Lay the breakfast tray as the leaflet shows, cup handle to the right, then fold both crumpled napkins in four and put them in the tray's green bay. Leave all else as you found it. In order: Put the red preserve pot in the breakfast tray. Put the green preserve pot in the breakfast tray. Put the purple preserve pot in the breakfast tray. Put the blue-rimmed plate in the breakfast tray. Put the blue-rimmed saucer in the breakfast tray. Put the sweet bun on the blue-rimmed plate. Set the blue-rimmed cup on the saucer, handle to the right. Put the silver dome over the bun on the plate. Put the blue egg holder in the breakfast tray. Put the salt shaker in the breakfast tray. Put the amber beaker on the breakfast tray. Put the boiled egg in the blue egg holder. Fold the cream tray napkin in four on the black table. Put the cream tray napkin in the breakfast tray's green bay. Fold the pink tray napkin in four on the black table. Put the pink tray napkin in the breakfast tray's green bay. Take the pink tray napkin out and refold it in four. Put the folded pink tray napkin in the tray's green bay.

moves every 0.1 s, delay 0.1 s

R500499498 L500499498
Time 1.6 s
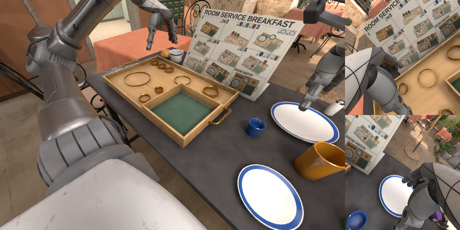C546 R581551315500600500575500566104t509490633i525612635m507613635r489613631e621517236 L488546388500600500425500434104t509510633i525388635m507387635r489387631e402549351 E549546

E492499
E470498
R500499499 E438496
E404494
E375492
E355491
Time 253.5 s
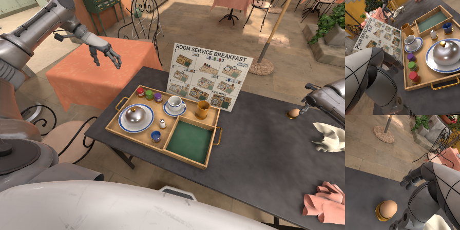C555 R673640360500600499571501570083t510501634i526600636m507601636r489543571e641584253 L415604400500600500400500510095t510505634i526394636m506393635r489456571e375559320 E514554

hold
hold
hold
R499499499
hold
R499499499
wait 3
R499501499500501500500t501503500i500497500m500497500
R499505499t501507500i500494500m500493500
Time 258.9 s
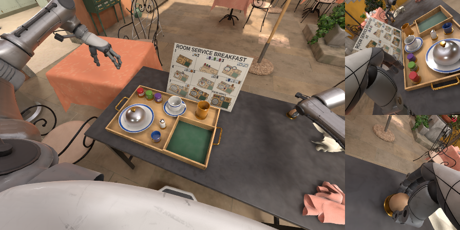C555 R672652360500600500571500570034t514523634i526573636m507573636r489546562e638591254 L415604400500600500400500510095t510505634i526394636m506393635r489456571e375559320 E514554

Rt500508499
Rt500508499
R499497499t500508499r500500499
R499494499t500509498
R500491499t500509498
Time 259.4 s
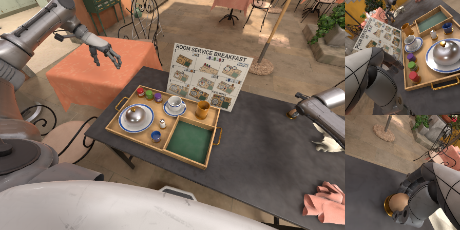C555 R672652360500600500571500570034t514523634i525573635m507573635r489547560e638591254 L415604400500600500400500510095t510505634i526394636m506393635r489456571e375559320 E514554

R500489499t500509498
R500489499t500508499
R500489499t500508499
R500489499t500508499
R500491499t500508499
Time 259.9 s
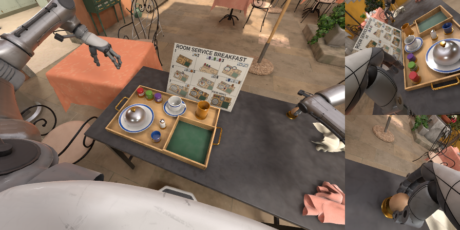C555 R672647360500600500571500570034t514523634i526573635m507573635r489547560e639588253 L415604400500600500400500510095t510505634i526394636m506393635r489456571e375559320 E514554

R500493499t500508498
R500495499t500508498
Rt500509498
Rt500508499
Rt500508499
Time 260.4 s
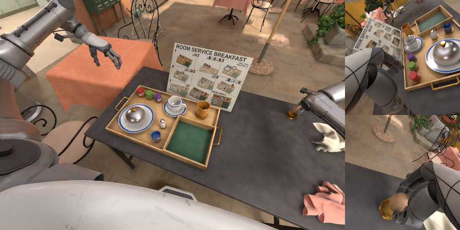C555 R672645360500600500571500570034t514523634i526573635m507573635r489547560e640588253 L415604400500600500400500510095t510505634i526394636m506393635r489456571e375559320 E514554

Rt500508499
R499496498t500509499
R499491498t500508499
R500483499t500508498e503490502
R500474499t500508498
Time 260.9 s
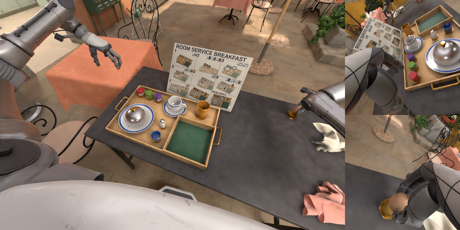C555 R672642360500600500571500570034t514523634i526573635m507573635r489547560e641586253 L415604400500600500400500510095t510505634i526394636m506393635r489456571e375559320 E514554

R495468497t500508498
R485466493t500508499
R474472489500497500500t500508499
R466483486500492500500t500508499
R461493484500489501500t500509499
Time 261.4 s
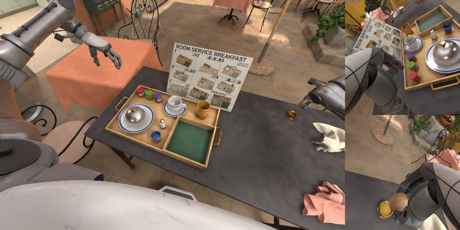C555 R664629357501600501570499572034t514523634i526573635m507573635r489547560e645580247 L415604400500600500400500510095t510505634i526394636m506393635r489456571e375559320 E514554

R459497483499489501500t500509499
R457499482499490501500t499508498e504498486
R457498483500491501500t499508498e503499488
R457499483500491501500t499508498e502500490
R458499482499491501500t499508499
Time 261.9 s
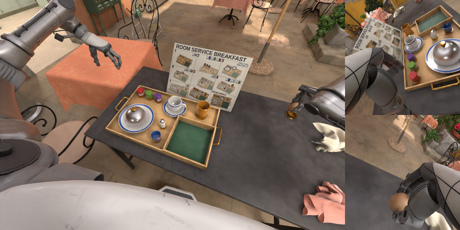C555 R643627349501600501556499583034t514523634i526573635m507573635r489547560e647579238 L415604400500600500400500510095t510505634i526394636m506393635r489456571e375559321 E514554

R457499482499491501500t499508499
R457498482499491501500t499508499m499496499
R457498482500490501500t499509499
R457498483500490501500t499509499
R457499483499491501500t499509498
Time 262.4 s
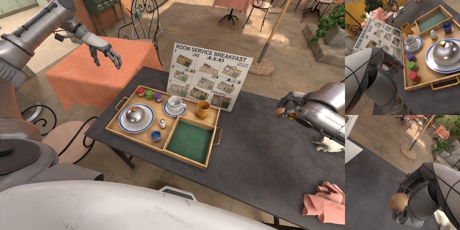C555 R619626340500600501540499592034t514523634i525573635m506573635r489547560e647581235 L415604400500600500400500510095t510505634i526394636m506393635r489456571e375559321 E514554

R457499483499491501500t499508498
R457499483500491501500t499508498
R457498482500491500500t499508498i500496499e497506506
R457498483499491500500t499508498
R458498484499490500500t499508499
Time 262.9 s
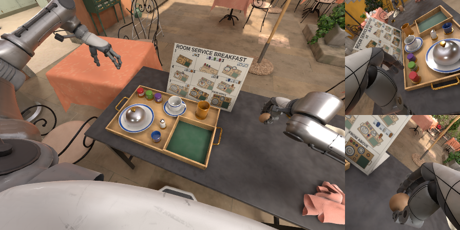C555 R600626332501600501527499596034t514523634i526573635m506573635r489547560e646584236 L415604400500600500400500510095t510505634i526394636m506393635r489456571e375559321 E514554

R457498485500490501500t499508499
R457498486500490501500t499508499
R457498487499490501500t499509499i500497500
R456498488499490500500t499509499e483525521
R458498491500490500500t498509498e459564515
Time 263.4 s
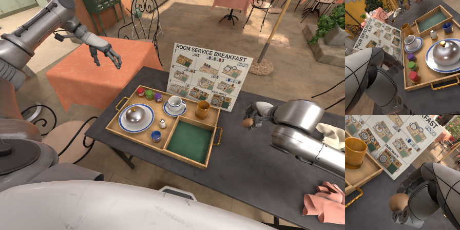C555 R577625326500600500510500600034t514523634i526573635m506573635r489547560e641593244 L415604400500600500400500510095t510505634i526394636m506393635r489456571e375559321 E514554

R466499493500492500500t498508498e431595505
R473500493500495501500t498508498i499496499e418593501
R475500493500495500500t498508499e420570503
R468500493500494499500t498508499e425549509
R461499493499492499500t498508499m501497499e435533514
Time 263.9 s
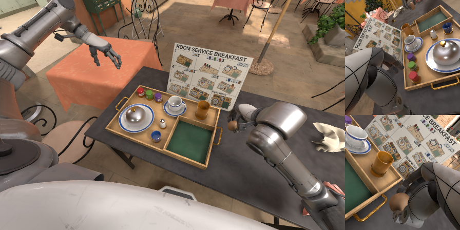C555 R561625322499600501497499600034t514523634i526573636m506573635r489547560e604631246 L415604400500600500400500510095t510505634i526394636m506393635r489456571e375558321 E514554

R456499494499491499500t498509498e453518517
R456499496500491500500t498508498e470507518
R456499497500491500500t498508498
R456499497500491500500t498508498
R455500498500490500500t498508499
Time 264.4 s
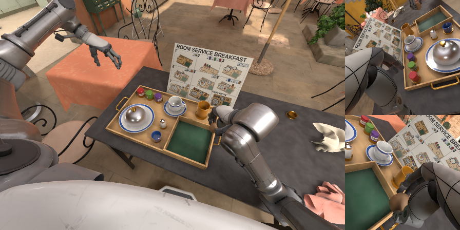C555 R538625321500600500482500598034t514523634i526573636m507573635r489547560e587636255 L415604400500600500400500510095t510505634i526394636m506393635r489456571e375559321 E514554

R455500500500490501500t498508499
R456499500500490501500t498508499e482496522
R456498500500491501500t498508498e492489528
R456498500500491501500t498508498e501482533
R456499501500490501500t498508498e503478536
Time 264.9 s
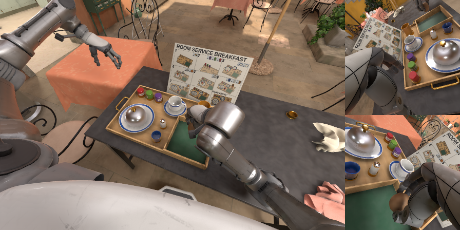C555 R515624321501600500465500594034t514523634i526573636m507573635r489547560e580632268 L415604400500600500400500510095t510505634i526394636m506393635r489456571e376558321 E514554

R456499500500490501500t498508499e501476537
R456499500500490501500t498508499e498473538
R455499500500490501500t498508499e496471538
R456500500500490502500t498508498e494469537
R458503500500491502500t498508498e494469534
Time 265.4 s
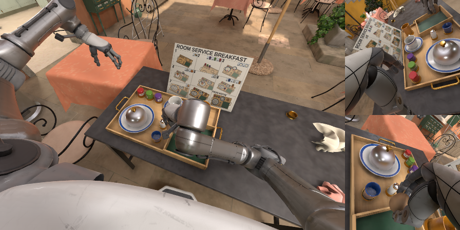C555 R491625322501600500449500586034t514523634i526573636m507573635r489547560e578618288 L415604400500600500400500510095t510505634i526394636m506393635r489456571e375559321 E514554

R463509501499491502500t498508498e494472528
R476518500t498508499e497487513
R489524499t498508499e501502498
R498522498t498508499
R500516499501500501500t498508498
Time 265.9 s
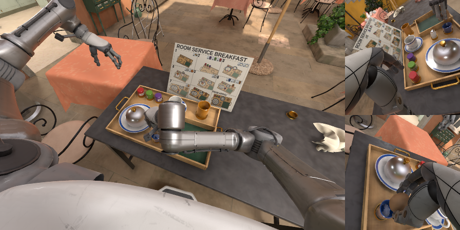C555 R478634322500600499441501581034t514523634i526573636m507573635r489547560e576613293 L415604399500600500400500510095t510505634i526394636m506393635r489456571e376558320 E514554

R501508499t498508498
Rt498508498
Rt498508499
Rt498508499
Rt498508499
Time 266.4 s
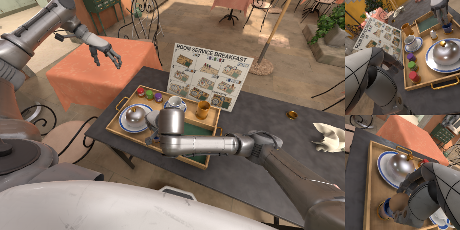C555 R478636322500600500441500581034t514523634i526573636m507573635r489547560e577614292 L415604400500600500400500510095t510505634i526394636m506393635r489456571e376559320 E514554

Rt498508498
Rt498508498
R502499499t498508498
Rt498508499
Rt498508499
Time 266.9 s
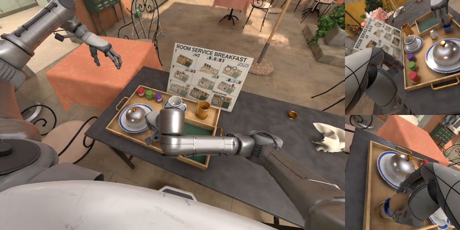C555 R478636322500600500441500581034t514523634i526573636m507573635r489547560e577614292 L415604400500600500400500510095t510505634i526394636m506393635r489456571e376559320 E514554

Rt498508499
Rt498508498
R500500499t498508498
R500501499t498508498
R500502498t498508499
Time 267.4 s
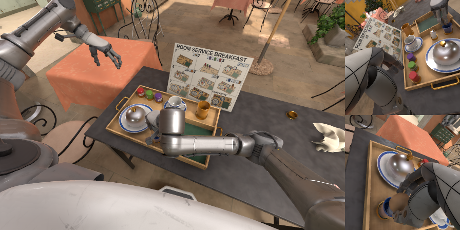C555 R478637322500600500441500581034t514523634i526573636m507573635r489547560e577614292 L415604400500600500400500510095t510505634i526394636m506393635r489456571e375559320 E514554

R501503498t498508499
R501504499t498508499
R501505499t498508498
R501505499t498508498
R501504499t498508498
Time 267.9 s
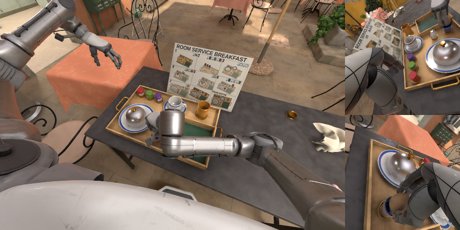C555 R478639322500600500441500581034t514523634i526573636m507573635r489547560e577615290 L415604400500600500400500510095t510505634i526394636m506393635r489456571e375559320 E514554

R500504499t498508499
R500505499t498508499
R500505498t498508499
R501504499t498508498m499497499
R501504499500499500500t498508498
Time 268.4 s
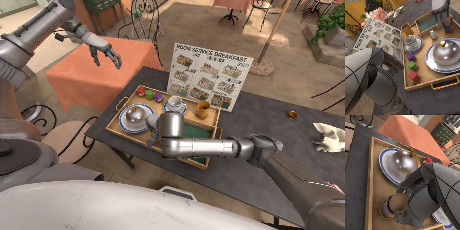C555 R478642322500600500441500581034t514523634i526573636m507573635r489547560e578617289 L415604400500600500400500510095t510505634i526394636m506393635r489456571e376559320 E514554

R501505499t498508498
R501504499t498508499
R501503499t498508499
Rt498508499
R501499499t498508498m500497500
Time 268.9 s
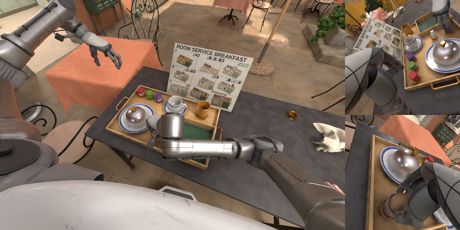C555 R478644323500600500440499580034t514523634i526573636m506573635r489547560e578617289 L415604400500600500400500510095t510505634i526394636m506393635r489456571e376559321 E514554

Rt498508498
Rt498508498
Rt498508499
Rt498508499
Rt498508499
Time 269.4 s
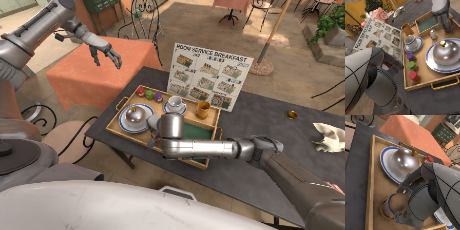C555 R478644322500600500440500580034t514523634i526573636m506573635r489547560e578617289 L415604400500600500400500510095t510505634i526394636m506393635r489456571e376559321 E514554

Rt498508499
Rt499504500i500498500m500499500
Rt500500499i500501500m500501500
Rt500499500
Ri500501500m500501500
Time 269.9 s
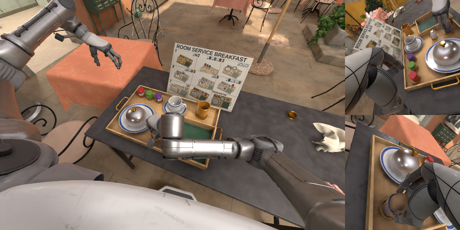C555 R478644322500600500440500580036t514521634i526575636m506574635r489547560e578617289 L415604400500600500400500510095t510505634i526394636m506393635r489456571e376559321 E514554

Rt500499500i500501500m500501500
Rt500499500i500502500m500502500
Rt499495500i500506500m500507500r500499501
Rt499492500i500511500m500514500r500498505
Rt498490500i500512500m500514500r500499506
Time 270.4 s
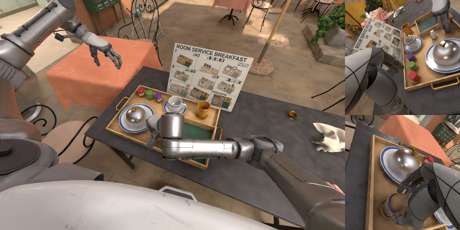C555 R478644322500600500440500580051t513516634i526583636m506584635r489545563e578617289 L415604400500600500400500510095t510505634i526394636m506393635r489456571e376559320 E514554

Ri500509500r500499507
Rt499497500m500503500r500499506
Rt500501500r500499505
Rr500499503
Rt500501500
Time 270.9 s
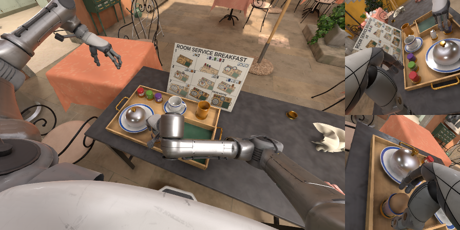C555 R478644322500600500440500580061t512512634i526589636m506590635r489543571e578617289 L415604400500600500400500510095t510505634i526394636m506393635r489456571e376559320 E514554

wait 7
R500495499
R500490499
R501483499
R501479498
R501476498
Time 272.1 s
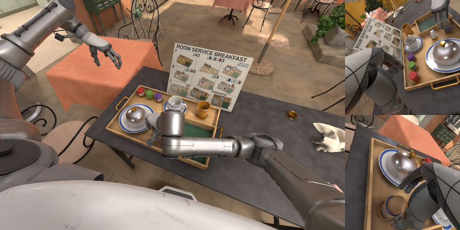C555 R478638322500600500440500580061t512512634i526589636m506590635r489543571e577615291 L415604400500600500400500510095t510505634i526394636m506393635r489456571e376559320 E514554

R500475499
R500475499
R500476499
R501480499
R501486499
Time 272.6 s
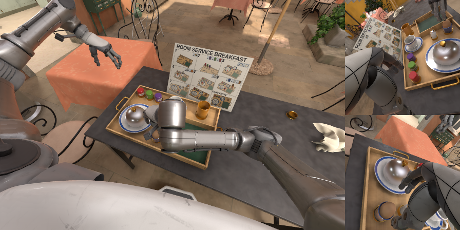C555 R478626322500600500440500580061t512512634i526589636m506590635r489543571e575611295 L415604400500600500400500510095t510505634i526394636m506393635r489456571e376559320 E514554

R501493498501500500500
hold
hold
hold
B500498499
B500491496
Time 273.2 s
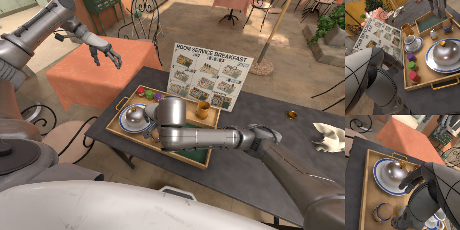C555 R478625322500600501440499580061t512512634i526589636m506590635r489543571e575610296 L415604400500600500400500510095t510505634i526394636m506393635r489456571e376559320 E514554

B500481492
B500471488
R505498498 B499461484
B499452480
B499445477
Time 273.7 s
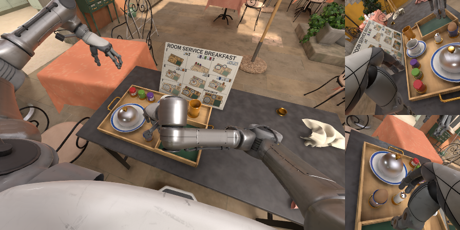C555 R479625322500600501440499580061t512512634i526589636m506590635r489543571e579610294 L416604399500600500400500510095t510505634i526394636m506393635r489456571e380558320 E514554

B499439474
B498434472
B498429470
B498427469
B498427469
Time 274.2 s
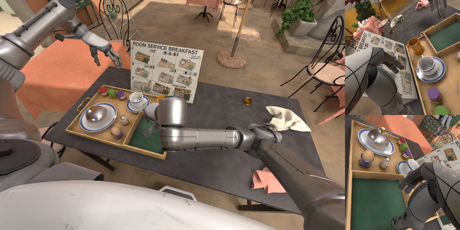C555 R478625322500600501440499580061t512512634i526589636m506590635r489543571e580610294 L416604399500600500400500510095t510505634i526394636m506393635r489456571e381558320 E514554

B498429470
B499431471
B499435473
B499440475
B498447477
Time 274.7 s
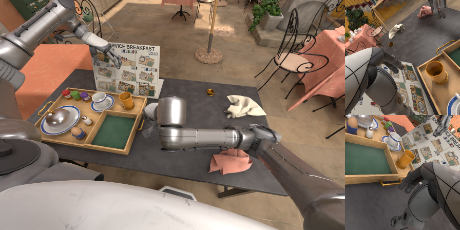C555 R478625322500600501440499580061t512512634i526589636m506590635r489543571e577610294 L415604399500600500400500510095t510505634i526394636m506393635r489456571e379559321 E514554

B499455480
B499464485
B500474489
B500484493
hold
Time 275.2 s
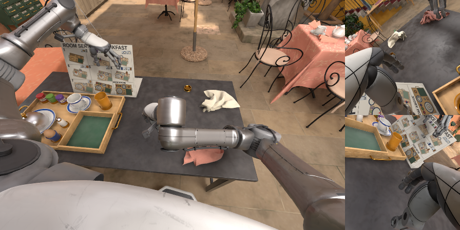C555 R477624322499600501440499580061t512512634i526589636m506590635r489543571e574610296 L415603400500600500400500510095t510505634i526394636m506393635r489456571e375559321 E514554

hold
hold
hold
hold
R507499499t500501500e506496502 L508498498500498500500
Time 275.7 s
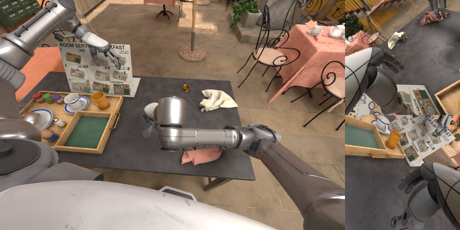C555 R478625322500600501440499580061t512512634i526589636m506590635r489543571e575610296 L415604400500600500400500510095t510505634i526394636m506393635r489456571e376559320 E514554

R510499500500502500500t501504500i500496500m500496500e511493503 L512499498500495500500t501497500i500504500m500504500
R516498501500503500500t501508500i500493499m500492500e516495500 L519501499500492500500t501494500i500507500m500508500
R522498501500504500500t502510500i500490499m500490500e519498496 L526501499500489500500t502491500i500510500m500510500
R530499502500505500500t500501500i500499500m500499500 L534502499500486500500t502490500i500510500m500511500
R535498503500505500500t500510499i499495500m500496499r500500499 L540501499501484500500t502490500i500511500m500511500
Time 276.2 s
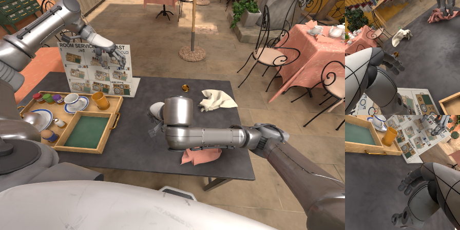C555 R487624323500600501445499583044t514520634i526581635m506581635r489543571e583608295 L426605400500600499400500494076t511496634i526404636m506404635r489456571e375559319 E514554

R537498504500506500500t500499500i500499500m500499500r500500501 L542502499501483500500t502490500i500511500m500511500
R536498503500506500500t500503500i500495500m500495500 L542502499501482500500t502490500i500511500m500511500
R535499503500506500500i500499500m500499500r500500501 L543502499501482499500t502490500i500511500m500511500
R535499504500506499500t501516497i499493499m500494498r500500498 L543502499501482499500t502490500i500505500m500505500
R536499504500506499500t500500501i500499500m500499500r500500499 L544503500501482500500t501492500i500505500m500505500
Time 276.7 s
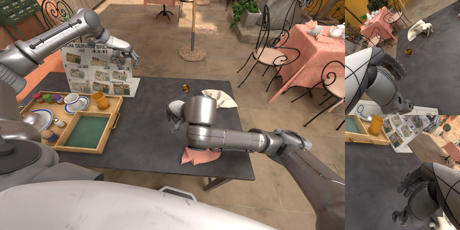C555 R503624326499600501453499588039t514523634i526578635m506579635r489543572e598609287 L445606400500600499406499466047t513482634i526419636m506419635r489456571e375562320 E514554

R537498504500506499500t500501500 L546504500501482500500t500497499i500504499m500503499
R536498503500506500500t499494501i500502500m500501501r500500501e528493485 L548504500501483500500t501486497i499511498m500510497r500500498
R536498503500506500500 L549505500501483500500t500499500i500501500m500501500r500500501
R536499503500506500500 L548505501501482500500t500496500i500501500m500502500r500501500
R536499503500506500500 L545506501501482499500t499505502i501496501m500496502r500500501
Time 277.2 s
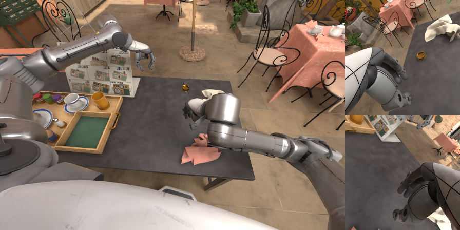C555 R523623328499600501464499593036t514525634i525577635m506577635r489543571e612606279 L470609401499600499423499436031t515472633i525425635m506425635r489456571e385568328 E514554

R536498504500506500500 L542505501501482499500
R536498504500506499500 L540505501501482500500
R536499504500506499500 L540506501501482501500t500501500i500499500e536514517
R536500504500507500500 L540507502501482501500
R536500504500507500500 L540506502501482500500
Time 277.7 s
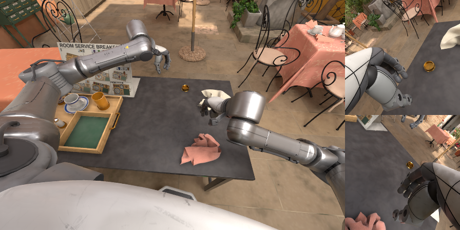C555 R540623331500600501473499596036t514525634i525577635m506577635r489543571e623603268 L489612402500600499444499417036t514475634i526424635m506423636r489456571e402576336 E514554

R536500504500507500500 L541507502501482500500
R535500505500507500500 L542507502501483500500
R536500506500508499500 L543508503501482501500
R535501506500507499500 L543508503500482501500
R534502506500506500500 L543509502500482501500
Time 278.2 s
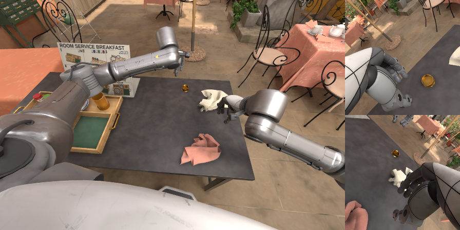C555 R558624334500600500486500599036t514525634i525577635m506577635r489543571e632599258 L510616404500600499473499404036t514475634i526423635m506423636r489456571e426582342 E514554

R534503506500506500500 L543509502501482500500e557504505
R534503507500505500500e514488484 L543508503501482500500e558501502
R534504508500505500500 L543508503501482501500e560499498
R534504509501505500500 L542508503501483501500e563497495
R532506508501505500500 L539508502501483501500e562495492
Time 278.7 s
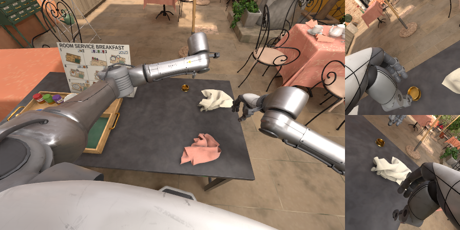C555 R576626338499600500495500600036t514525634i525577635m506577635r489543571e638593249 L532621406500600499504499400036t514475634i526423635m506423636r489456571e455583342 E514554

R532506509501506499500 L535509502501482500500e561493489
R531507510500506499500 L530510502501483500500
R531507511500506499500 L524513502501484500500
R531508511500506500500 L521524501501490500500
R530508511501506500500 L519536500
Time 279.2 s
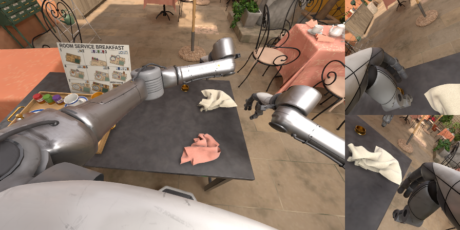C555 R595630344500600500506500600036t514525634i525577635m506577635r489543571e641591244 L550629407500600499534499406036t514475634i526423635m506423636r489456571e482580335 E514554

R527506510501506500500 L511540500
R523505508501505499500 L503537499e522507484
R516504505500504499500 L498528499e513503491
R510502503 L496519499e509501495
R504500501 L497509499e507499496
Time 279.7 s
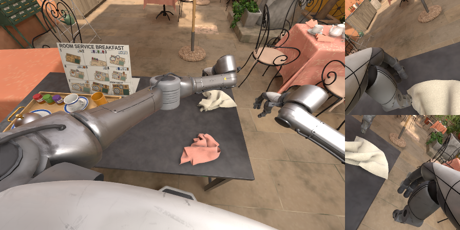C555 R605633348500600500514500599036t514525634i525577635m506577635r489543571e641591243 L554645408500600499534499406036t514475634i526423635m506423636r489456571e491582329 E514554

R501499500
hold
hold
hold
hold
R497499500 L496498497
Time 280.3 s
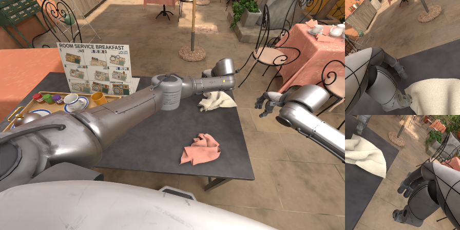C555 R606633348500600500514500599036t514525634i525577635m506577635r489543571e641590243 L554647408500600499534499406036t514475634i526423635m506423636r489456571e491582329 E514554

R496499500 L495497497
hold
R498498499
hold
hold
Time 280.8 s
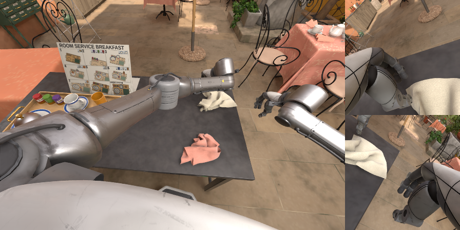C555 R606633348500600500514500599036t514525634i525577635m506577635r489543571e641591243 L553646408500600500534500406036t514475634i526423635m506423636r489456571e490583330 E514554

L498502497
L498505497501500500500
L498510496
L499513496501500501500e510499492
L499515496502500501500e510498493
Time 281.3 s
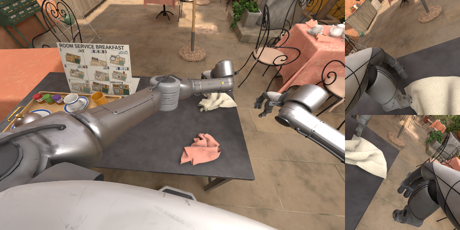C555 R606633348500600500514500599036t514525634i525577635m506577635r489543571e641591243 L553650407500600500534500406036t514475634i526423635m506423636r489456571e491584328 E514554

L498512497e509500494
L498511496e508502493
L498507496501500500500e508502494
L498502497
hold
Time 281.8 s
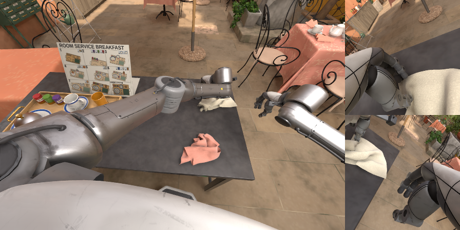C555 R605633348500600500514500599036t514525634i525577635m506577635r489543571e641591243 L553656406499600503534503406036t514475634i526423635m506423636r489456571e492584327 E514554

hold
hold
L497500498
hold
L498500497
L498500498
